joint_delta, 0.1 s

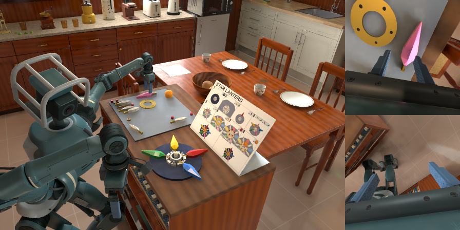R joints 2 133 26 97 -42 105 -157, 330 -349 280, 0 0 -100, 0 -100 0, 110. L joints 102 89 -81 62 -99 109 4, 313 690 69, 0 -2 -100, -53 85 -2, 52. Torso joints 252. Base. Camera 470 -877 911, 0 83 -55, 100 1 2

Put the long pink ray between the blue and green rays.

L489497496466491480446500 B500500500
